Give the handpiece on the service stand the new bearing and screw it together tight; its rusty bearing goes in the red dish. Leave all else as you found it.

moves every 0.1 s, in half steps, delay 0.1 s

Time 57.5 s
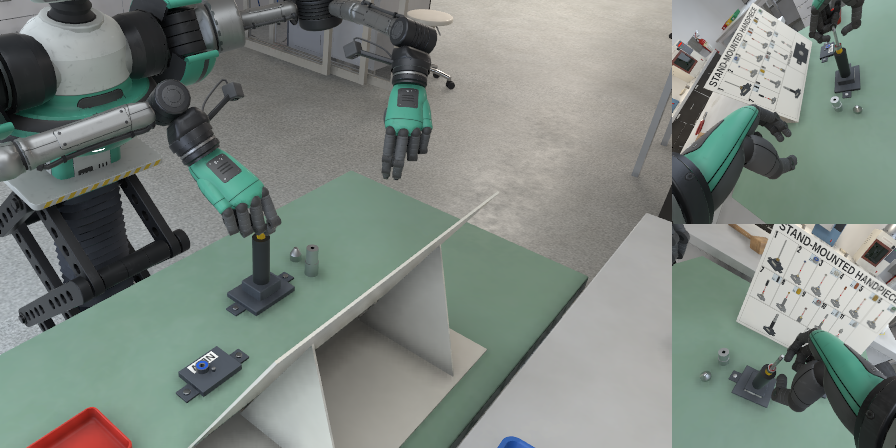C534 R476634445517598514576496435012t517528606i518566607m506543575r491540566l479539560e377599406 L529625486500600500509500600030t515476624i524431625m507431626r490460566l479461559e494582583

R505526509
R498516502
R498504500
hold
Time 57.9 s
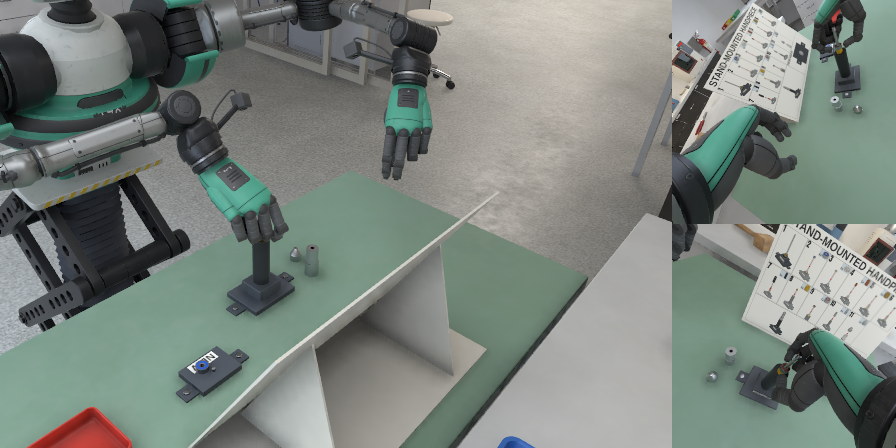C534 R477638447517597514576496435012t517528606i518566607m506543575r491540566l479539560e380601408 L529625486500600500509500600030t515476624i524431625m507431626r490460566l479461559e494582583

hold
R500498500500498500500t500502500i500498500
Rt500505500i500496500
R500498500500498500500i500496500
Ri500495500
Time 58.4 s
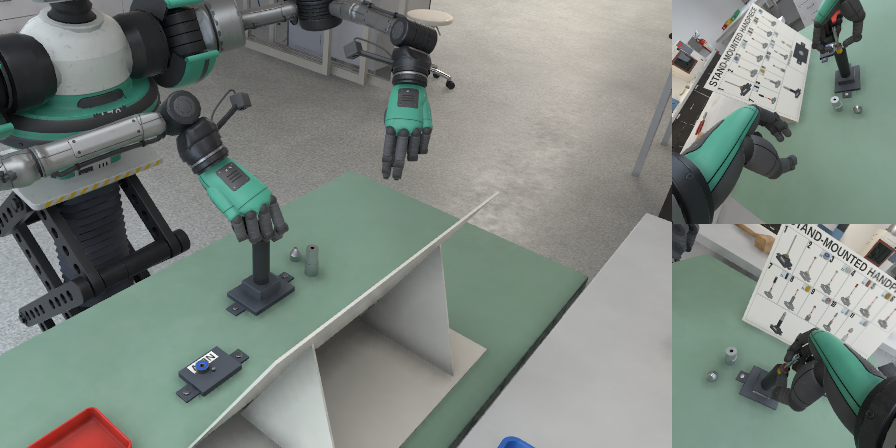C534 R477638447517598514576496436009t517530606i518564607m506543575r491540566l479539560e380601408 L529625486500600500509500600030t515476624i524431625m507431626r490460566l479461559e494582583

Rt500497500i500495500
Ri500495500
Ri500495500
R500500500t501503499i501497498m500500499l500500499
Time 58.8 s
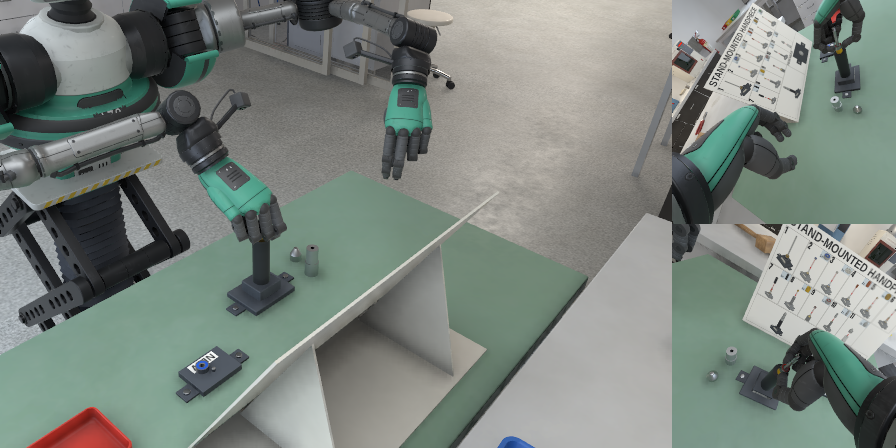C534 R478638447517598515577496436007t517529606i518559608m506543575r491540566l479539560e380601408 L529625486500600500509500600030t515476624i524431625m507431626r490460566l479461559e494582583

Rt501511496i502492495m500500497r499500497l500500498
Rt502517492i503487491l500500497
Rt502516492i503486491m500500497r500500497
Rt502517492i503484491m500500497r500500497l501500497
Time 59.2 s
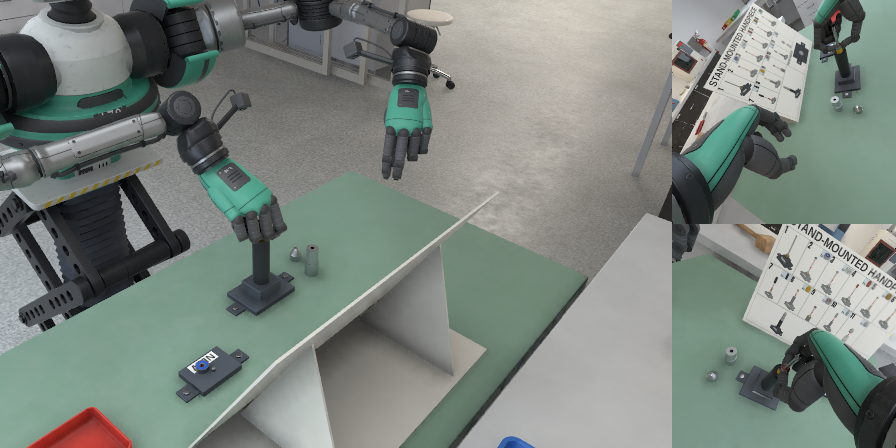C534 R478638447517598515577496436002t517533605i519557607m506543572r490540564l479539557e380601408 L529625486500600500509500600030t515476624i524431625m507431626r490460566l479461559e494582583

R500498500m500500497r500500497
R500494500m500500497r500500497l501501498
R500488500m500500497r500500497l500500498
R500484500500502500500
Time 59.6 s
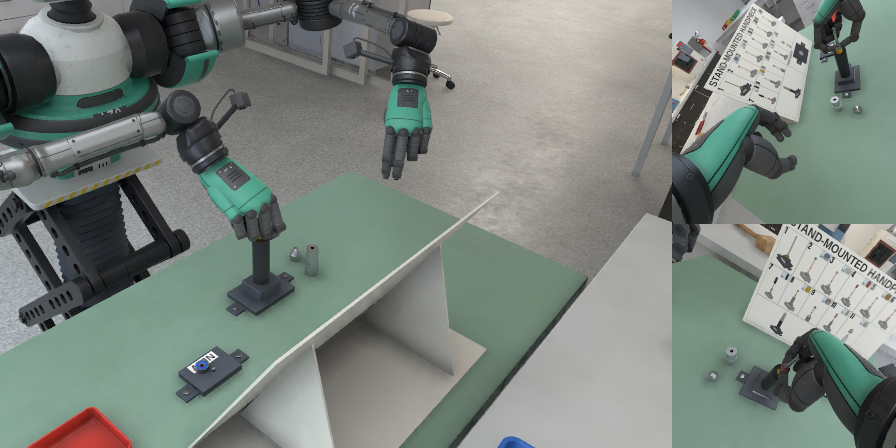C534 R477637447517598515577496436002t517534606i519557608m506544568r490540561l479539555e380601408 L529625486500600500509500600030t515476624i524431625m507431626r490460566l479461559e494582583

R500480500t503517490i504484489m500500497r500501497l500500498
R500472500
R500466500
R500460500m500501498r500501499l500501499
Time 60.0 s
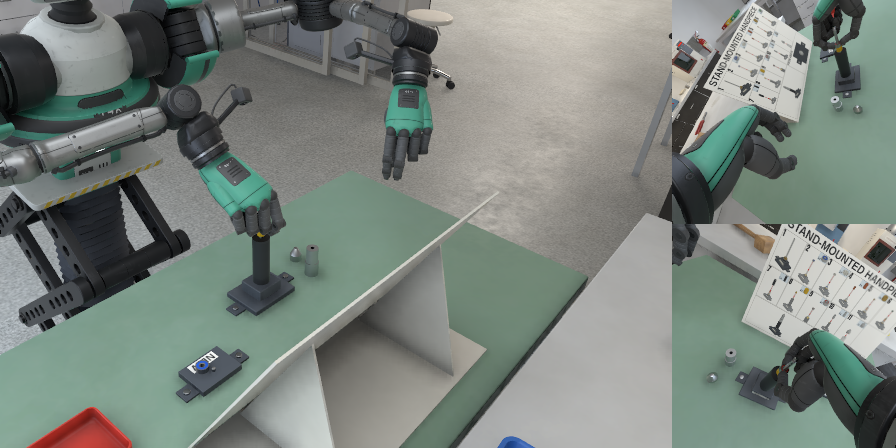C534 R478635447516598515576497435002t517533607i518557609m506544565r490541557l479540552e381600408 L529625486500600500509500600030t515476624i524431625m507431626r490460566l479461559e494582583

R498452500
R498458500
R498470500r499501499l500501499
hold
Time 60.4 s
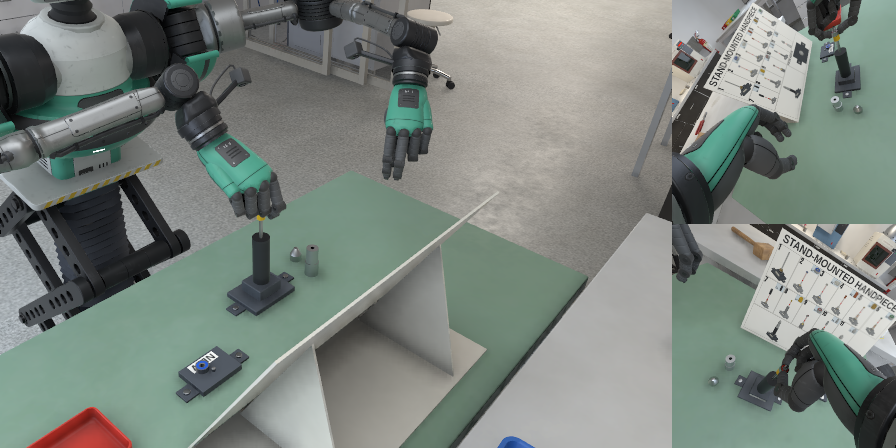C534 R477628447517598514576496435002t517533607i518557609m506545563r490542557l478540551e381597408 L530625486500600500509500600030t515476624i524431625m507431626r490460566l479461559e494582583

R498490500
hold
hold
R498490500
R498486500
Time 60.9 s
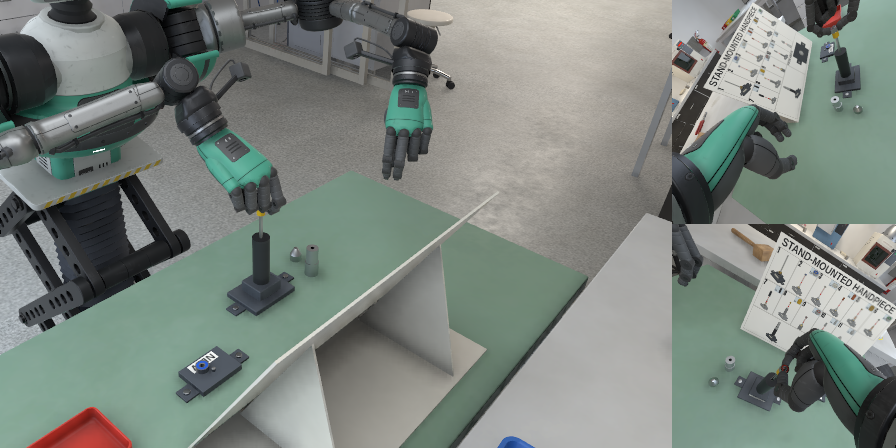C534 R477626447517598514576497435002t517534607i518557609m506545563r490542556l478541551e381596408 L529625486500600500509500600030t515476624i524431625m507431626r490460566l479461559e494582583

R498484500
R498484500
R498484500
R498486500
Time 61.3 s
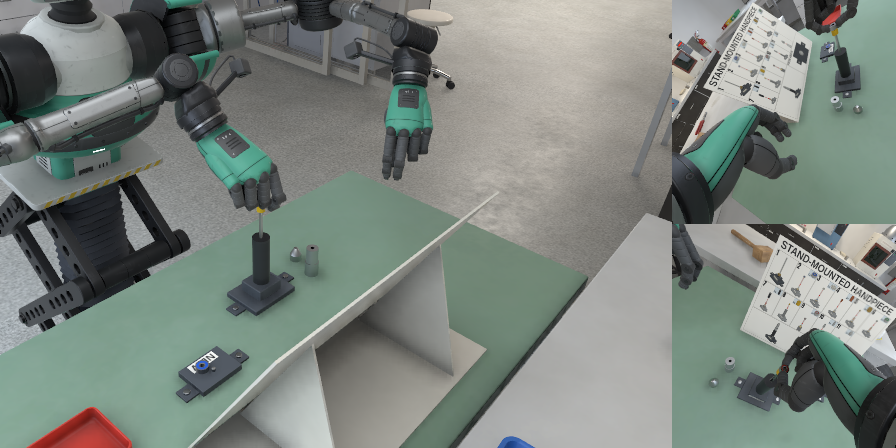C534 R477624447517597514576496435002t517534607i518557608m506545563r490542556l478541551e381595408 L529625486500600500509500600030t515476624i524431625m507431626r490460566l479461559e494582583

R498492500
R500494500
R500502502
hold
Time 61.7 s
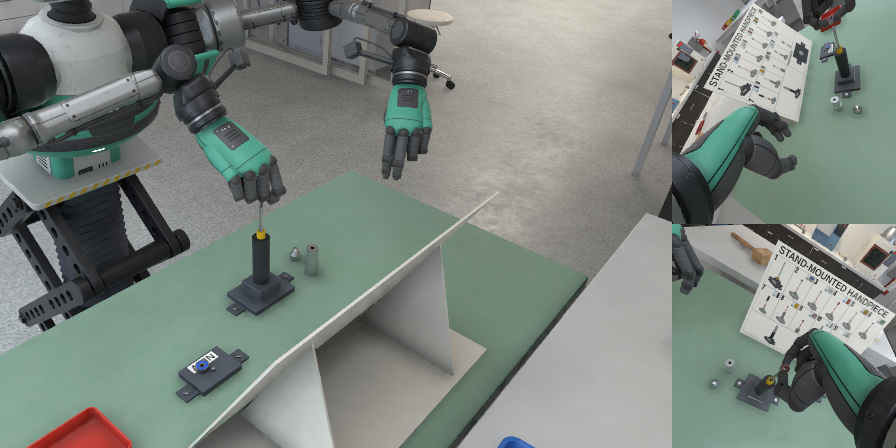C534 R477622447517598514576496435002t518534606i518557608m506545563r490542556l478541551e382594408 L529625486500600500509500600030t515476624i524431625m507431626r490460566l479461559e494582583

hold
hold
R497490508t502513493i503487492r500501500
R493482521498500502500t501511494i502489493
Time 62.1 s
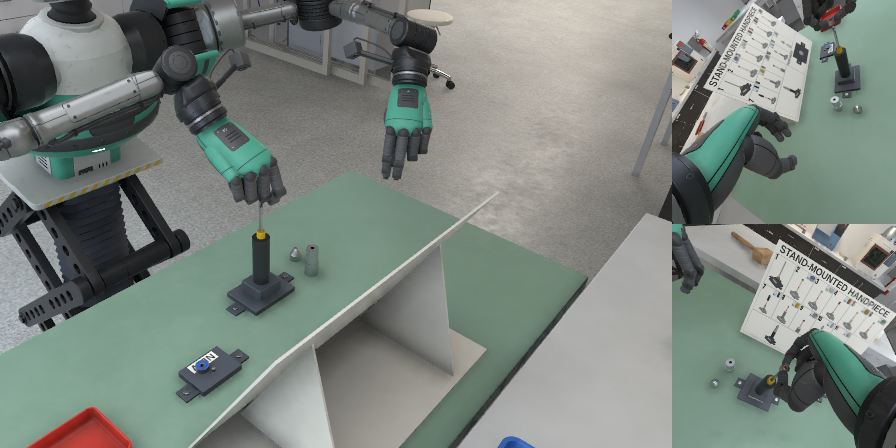C534 R477622447517598514576497435002t518534606i518557608m506545563r490542556l478541551e382594408 L529625486500600500509500600030t515476624i524431625m507431626r490460566l479461559e494582583

R482486549t501509495i502491494
R475500572496500502500t501508496i502491495
R475534572494502503500t501507496i502492495
R479568559495502505500t501506497
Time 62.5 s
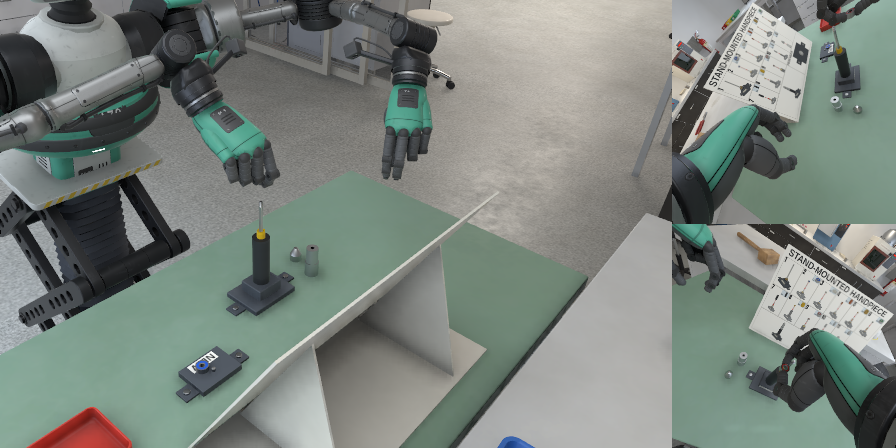C534 R474621459515598512576496435002t518534606i519558608m506545563r490543556l478541551e386592410 L529625486500600500509500600030t515476624i524431625m507431626r490460566l479461559e494582583

R483592544497500504500t500505497i501493496
R488598534497498504500
R490600530497500504500
R490598530496500502500t500504498
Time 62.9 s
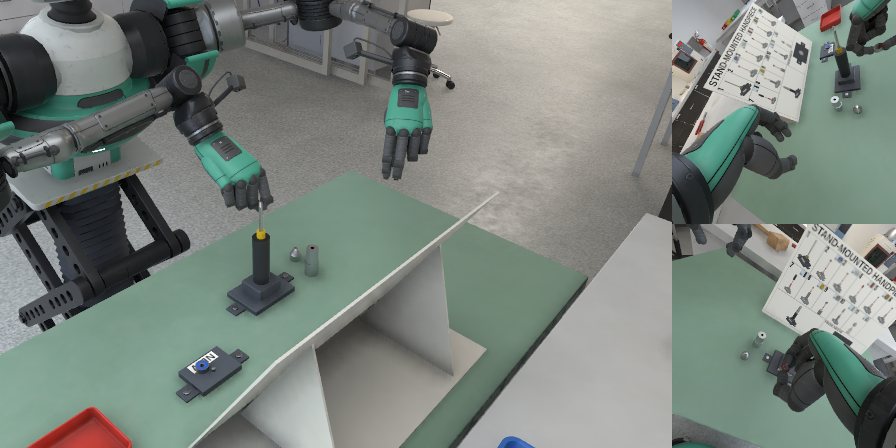C534 R470644469512599509576497435003t518534606i518558608m506545563r490543556l478541551e392600414 L529625486500600500509500600030t515476624i524431625m507431626r490460566l479461559e494582583

R490596530494500503500
R489590528
R492572519496500502500
R495552511
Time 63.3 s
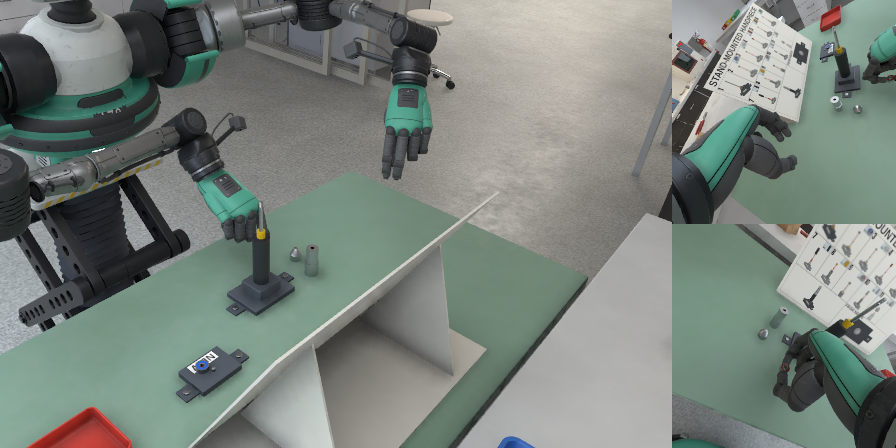C534 R469661474510599506576497435003t518534606i518558608m506545563r490543556l478541551e396606416 L529625486500600500509500600030t515476624i524431625m507431626r490460566l479461559e494582583

R497536506
R496528502t500503498i501495497
R500514500500498500500t500501499i500498499
Rt500499500i500501500
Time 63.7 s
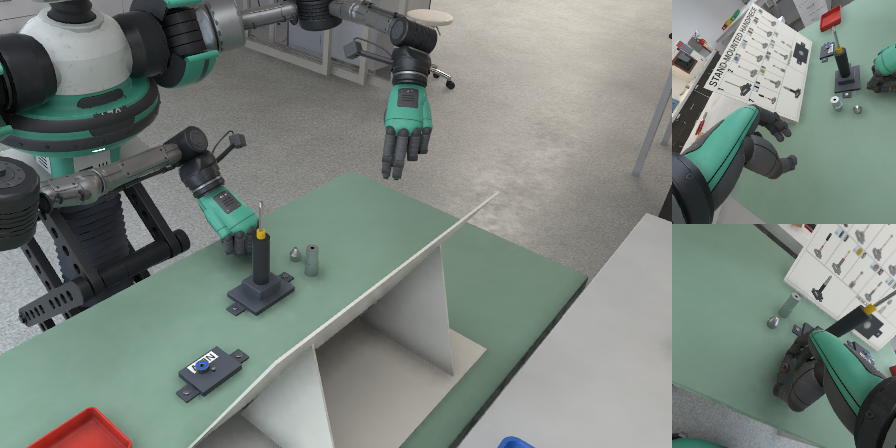C534 R468669475509599506576496436003t518534606i518559608m506545563r490543556l478541551e397610418 L529625486500600500509500600030t515476624i524431625m507431626r490460566l479461559e494582583

Rt500498500i500501500
Rt500498500i500501500
Rt500497500i500502499
Rt499495500i499506499m500500502r500499501l500499501
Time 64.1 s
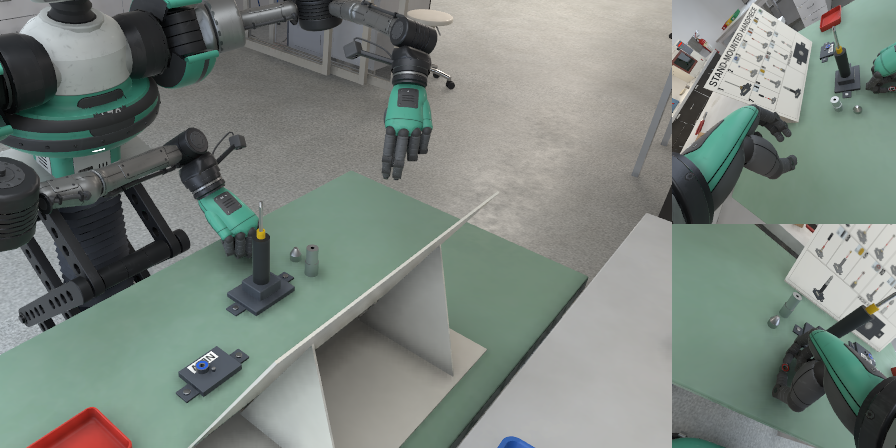C534 R468669475509599506577496436006t518531606i518560608m506545563r490543556l478541551e397610418 L529625486500600500509500600030t515476624i524431625m507431626r490460566l479461559e494582583

Rt499495500m500499506r500500503l501498503
Rm500498507r500499504l501498505
R498498500t500500501i500500501m500499509r500498509l501499508
R500484500t500503500i500497500m500500505r500498506l500500505
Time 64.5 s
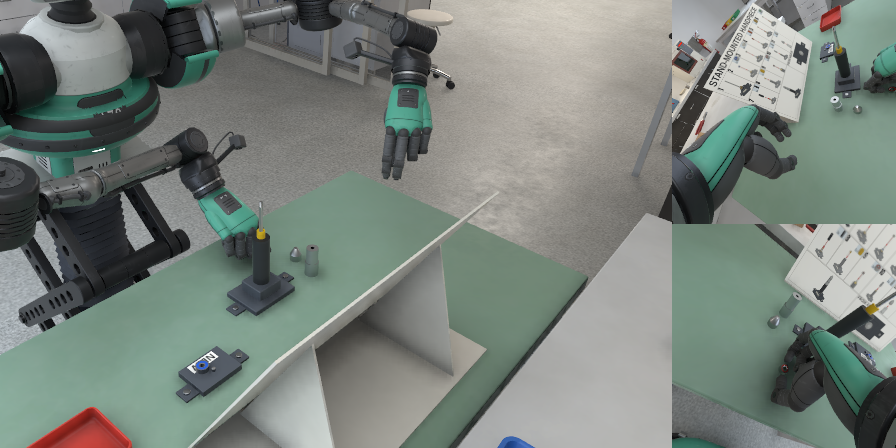C534 R468669475509599506577496436013t517526606i517566607m506543570r490542560l479539555e397610418 L529625486500600500509500600030t515476624i524431625m507431626r490460566l479461559e494582583

R500466496t500506498i501495498m500501500r500499501l500501501
R502442486t500507497i501494497m500500497r500500497l501500497
R503420475t500500501i500502501m500500502r500500502l501500501
R504406469m500500502r500500502l500500502
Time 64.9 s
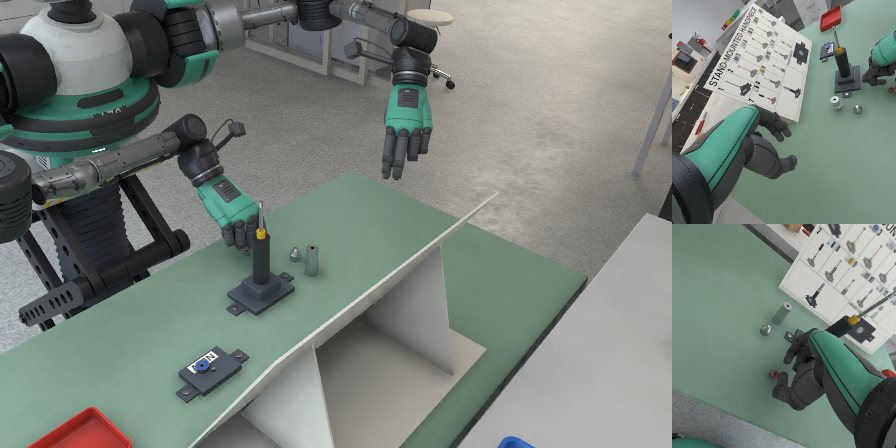C534 R468659473509599506577496436004t517533604i518560606m506543571r490540562l479539557e396607417 L529625486500600500509500600030t515476624i524431625m507431626r490460566l479461559e494582583

R504400465498500502500m500500502r500500502l500500502
R504398465m500501501r500500501l500500501
R505400463
R505402459m500500501
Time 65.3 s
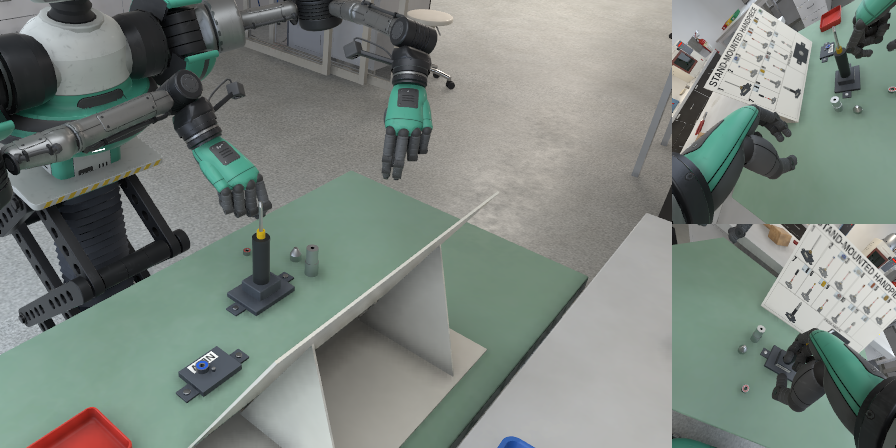C534 R469636464509599505577496436010t517530607i518565608m506544574r490540566l479539559e391594412 L529625486500600500509500600030t515476624i524431625m507431626r490460566l479461559e494582583

R506404455498502502500
R509420440
R509446424
R508496420
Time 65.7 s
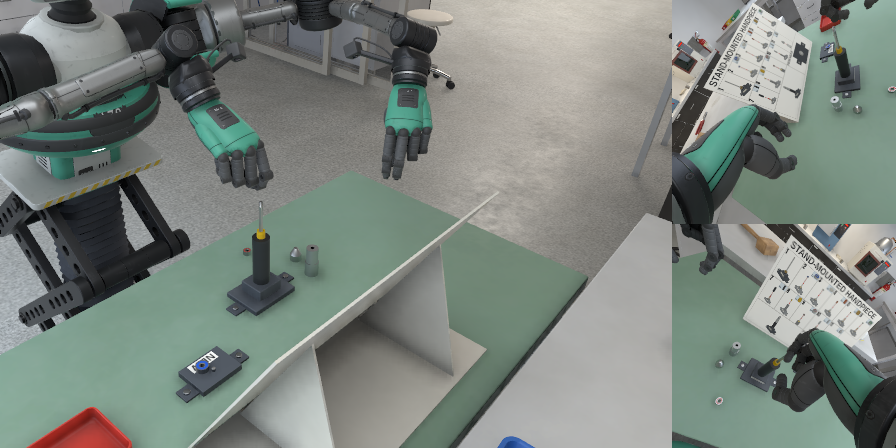C534 R470619452508600504576497435010t517529607i518565608m506543575r490540566l479539559e384588410 L529625486500600500509500600030t515476624i524431625m507431626r490460566l479461559e494582583

R509542428498500500500
R511578460
R515586494
R523564523
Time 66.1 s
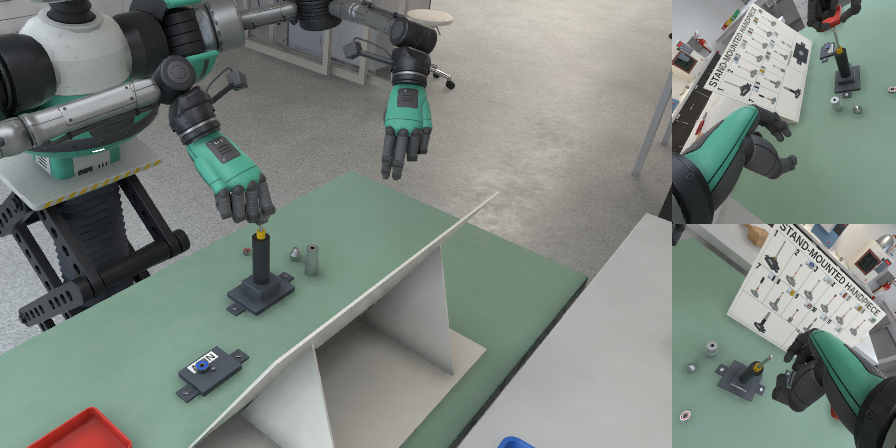C534 R473632442507600503576497435010t517529607i518565608m506543575r490540566l479539559e381594408 L529625486500600500509500600030t515476624i524431625m507431626r490460566l479461559e494582583

R528534535
R522522528
R508524513
R500516502
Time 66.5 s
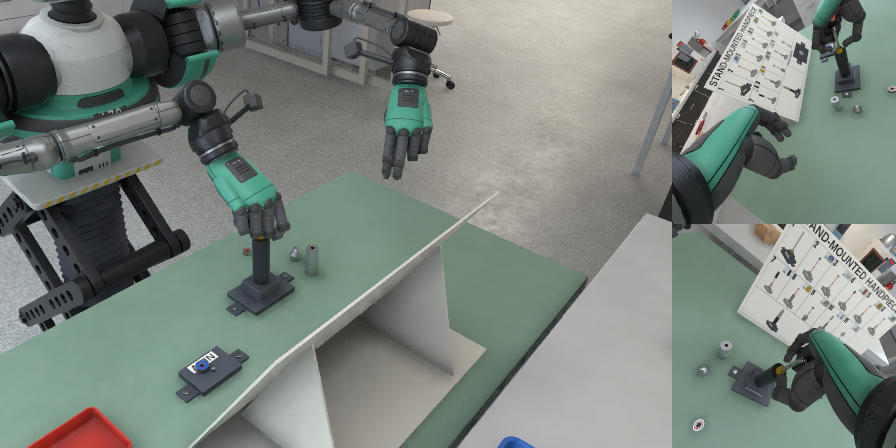C534 R477638447507600503576497435010t517529607i518565608m506543575r490540566l479539559e386596410 L529625486500600500509500600030t515476624i524431625m507431626r490460566l479461559e494582583

R498504498500500500500
hold
hold
R502500502t500503500i500497500
Rt500505500i500495500
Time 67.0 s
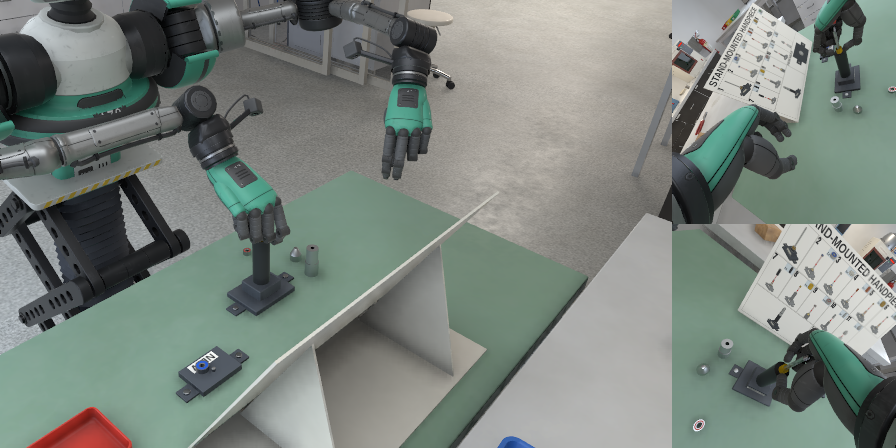C534 R477640447507600503576497435010t517529607i518565608m506543575r490540566l479539559e386597410 L529625486500600500509500600030t515476624i524431625m507431626r490460566l479461559e494582583

Ri500494500
Ri501494500
Rt500497500i501494500
Ri501494499
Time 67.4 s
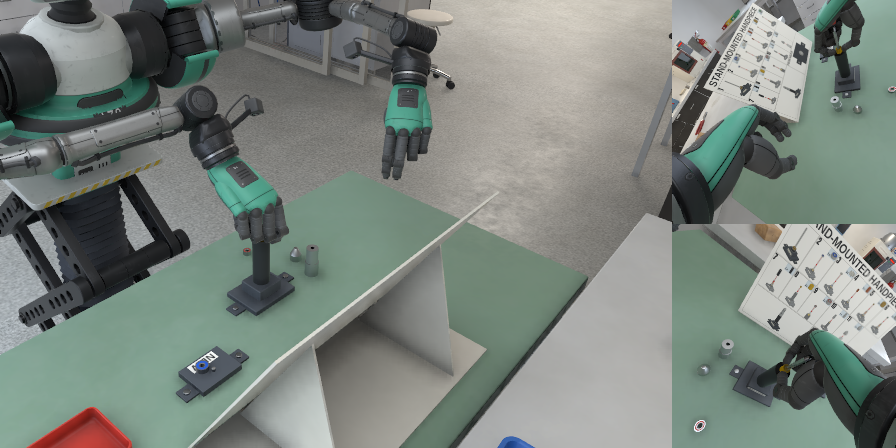C534 R477640447507600503576497435003t517533607i518558609m506543574r490540566l479539559e387597410 L529625486500600500509500600030t515476624i524431625m507431626r490460566l479461559e494582583

Rt500500498i500498498m500500499
R500498500t501504498i501497497m500500497r500500498l500500498
R498490500t501505498r500500497l501500497
R498480500t500505499i500496498m500500497r500500497
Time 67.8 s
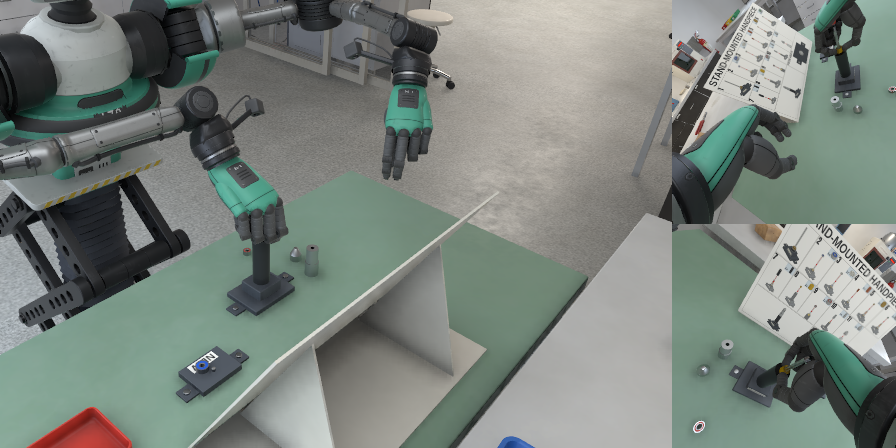C534 R478640447507600503576497435003t518532606i519556607m506543573r490540565l479539559e387597410 L529625486500600500509500600030t515476624i524431625m507431626r490460566l479461559e494582583

R500464500m500500497r500500497l501501497
R500450502i501495498m500500497r500500497
R500440502m500500497r500500497l500500498
R500438500m500500497r500500497l500500498
